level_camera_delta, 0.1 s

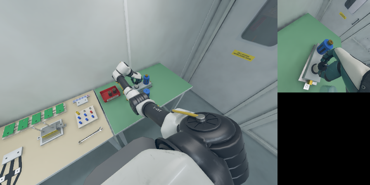R -22 586 608, 0 100 0, 91 0 42, 29, tips 15 25 124, 24 69 125, 6 70 125, -10 43 56, -22 41 51. Base. Head -34 50. Camera 701, 0 77 64, 100 0 0

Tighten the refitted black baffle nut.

R500500499500459500511t500493500i500507500m500505500r500499503l500499502 B500500500
